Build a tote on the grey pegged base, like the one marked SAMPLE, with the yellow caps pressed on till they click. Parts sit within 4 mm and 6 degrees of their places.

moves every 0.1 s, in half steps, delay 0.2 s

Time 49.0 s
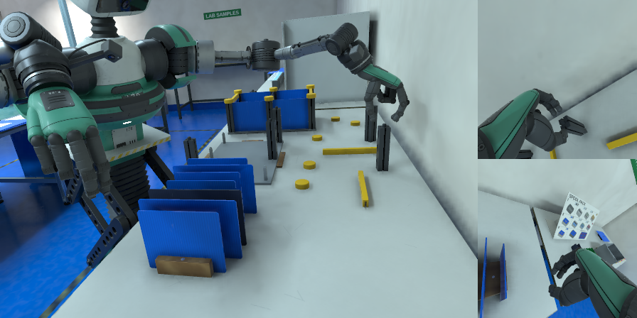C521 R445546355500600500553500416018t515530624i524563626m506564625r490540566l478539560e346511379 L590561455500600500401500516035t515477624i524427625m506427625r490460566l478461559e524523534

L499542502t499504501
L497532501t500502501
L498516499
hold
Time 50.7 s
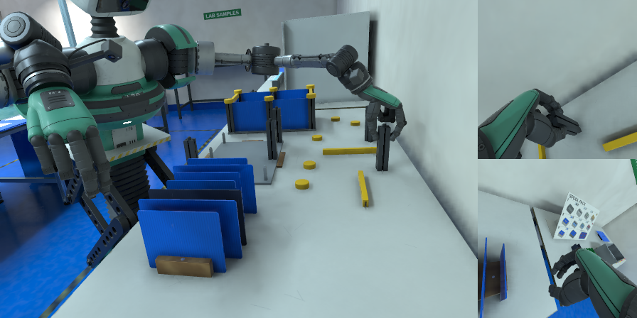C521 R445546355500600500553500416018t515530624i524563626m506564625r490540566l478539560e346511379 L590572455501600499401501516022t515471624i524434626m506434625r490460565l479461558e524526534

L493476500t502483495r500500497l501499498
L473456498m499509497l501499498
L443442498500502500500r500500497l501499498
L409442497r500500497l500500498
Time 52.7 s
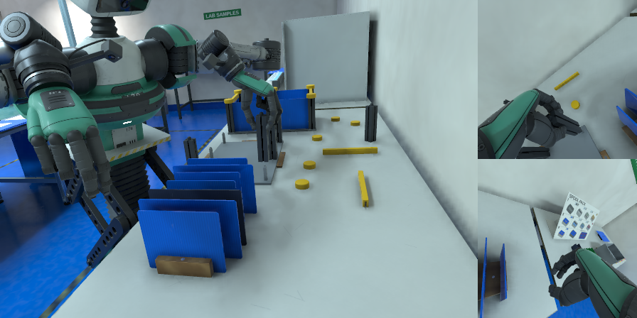C521 R445546355500600500553500416018t515530624i524563626m506564625r490540566l478539560e346511379 L511556452501600499402501522021t515470624i524435625m506434625r490458556l478458551e524522533

hold
L500504500
L500510500
L500518500
L500522500501498498500
L499526502
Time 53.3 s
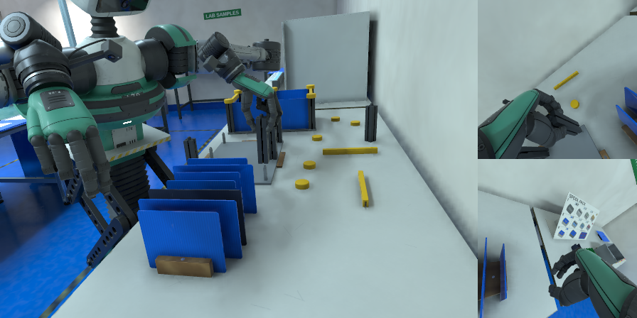C521 R445546355500600500553500416018t515530624i524563626m506564625r490540566l478539560e346511379 L511558452501600499402501522021t515470624i524435625m506434625r490458556l478458551e524523533

L497530501
L500534500
L500538500
L500536500
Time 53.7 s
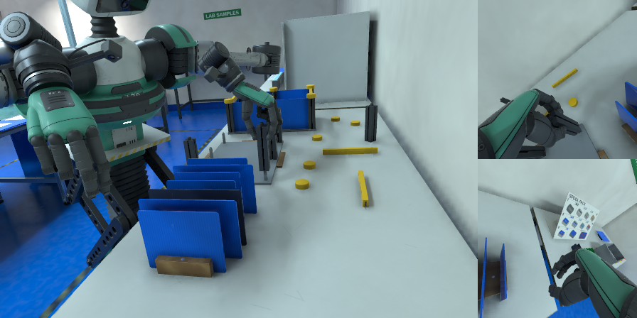C521 R445546355500600500553500416018t515530624i524563626m506564625r490540566l478539560e346511379 L511565452501600500402501521021t515470624i524435625m506434625r490458556l478458551e524525533

L499528502
L497516501
hold
hold
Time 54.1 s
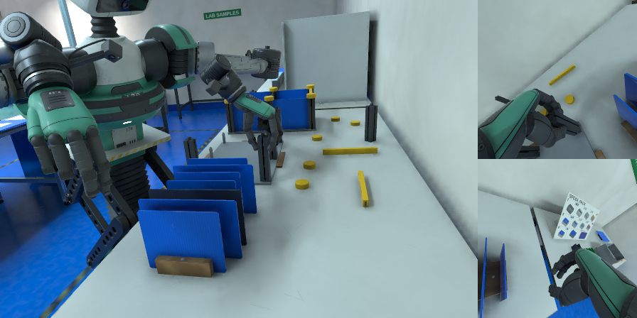C521 R445546355500600500553500416018t515530624i524563626m506564625r490540566l478539560e346511379 L511571452501600500402501521021t515470624i524435625m506434625r490458556l478458551e523528534

hold
L500498500t501492498i499505499m500504498
L500496500t500499500i500501500m500501500
Lt500501500i500499500m500499500
L500496500t500501500i500498500m500498500
L500496500t500501500i500497500m500497500
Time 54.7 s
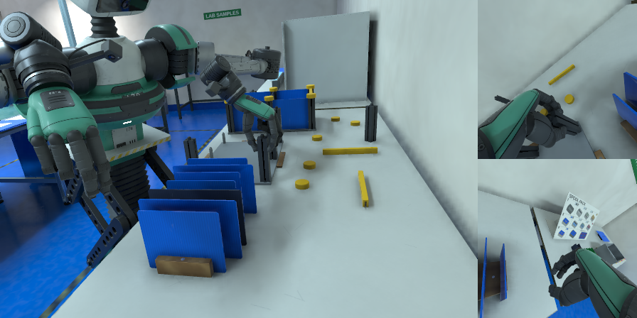C521 R445546355500600500553500416018t515530624i524563626m506564625r490540566l478539560e346511379 L511570452501600500402501521023t515472625i524434626m506434625r490458556l478458551e523528534

Lt500502500i500497500m500497500
Lt500506500i500495500m500495500r500500503l500501503
Lm500497500r500501504
Lm500498500r500503504l501502506
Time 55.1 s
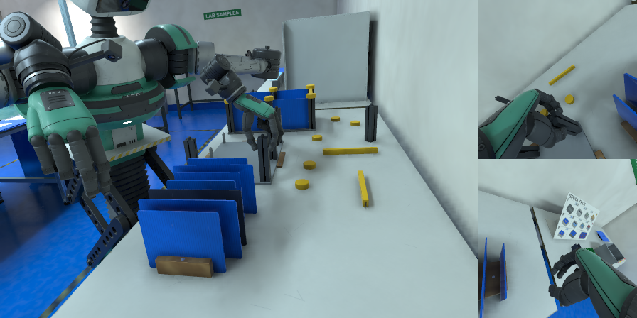C521 R445546355500600500553500416018t515530624i524563626m506564625r490540566l478539560e346511379 L511570452501600500402501521028t515474625i524431626m506431625r490458556l478458551e523528533

L500494500r500501505l500501504
L500476500l500500503
L502448501r500500504l500500502e504474498
L507414504r500500502e505458499
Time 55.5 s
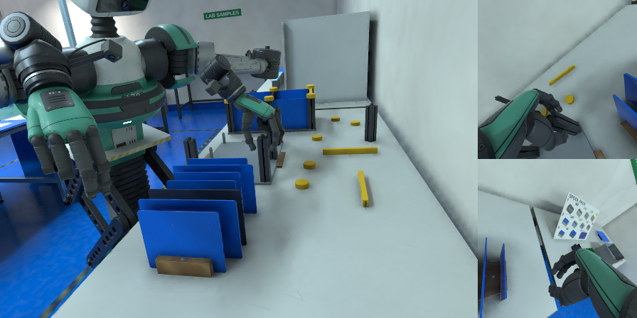C521 R445546355500600500553500416018t515530624i524563626m506564625r490540566l478539560e346511379 L511569452501600500402501521036t515479624i524428626m506428625r490460562l478460556e523527533

L520396514500496500500t500503500i500497500m500497500r500500502e505438510
L549414532500490500500r500500502l500500501e501448540
L580446553500482500500m500497500e491464569
L608478569499476502500
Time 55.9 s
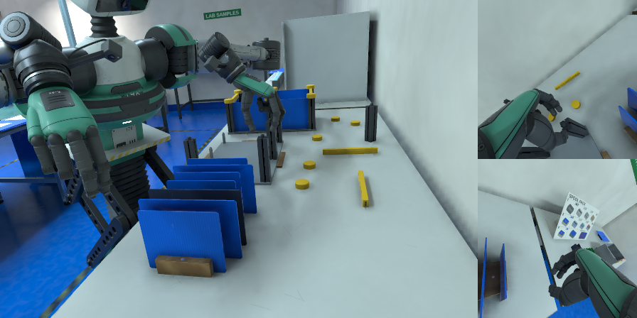C521 R445546355500600500553500415018t515530624i524563626m506564625r490540566l478539560e346511379 L514552454502600500402502520038t515480625i524426626m506427625r490460565l478460558e524517536

L620492579499472502500
L625502584500472500500l501501501
L626502582501472498500
L627504581500472500500
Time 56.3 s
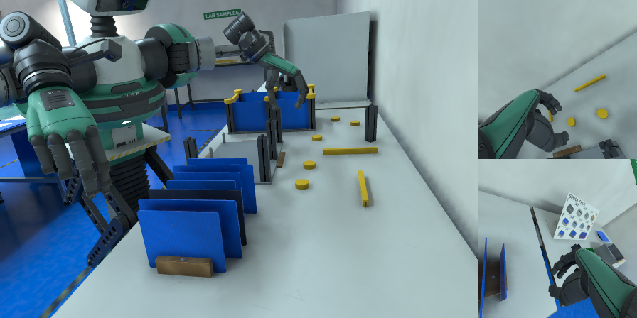C521 R445546356500600500553500416018t515530624i524563626m506564625r490540566l478539560e346511379 L535548468500600499400500503042t515481624i524425626m506425625r490460566l478460559e520515554

L626504582500472500500
L626504582499472497500
L626504582499472497500
L626504582500472500500
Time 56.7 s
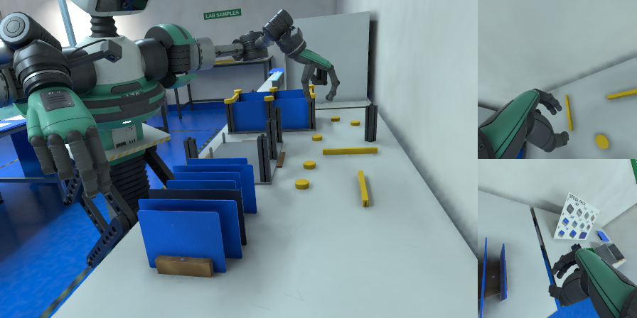C521 R445546355500600500553500416018t515530624i524563626m506564625r490540566l478539560e346511379 L561548485500600499401500483042t515482624i524425626m506425625r490460566l479461560e515515563

L626504582500472500500
L625504580501472498500e510496483
L618508575501474498500
L598520561499478497500
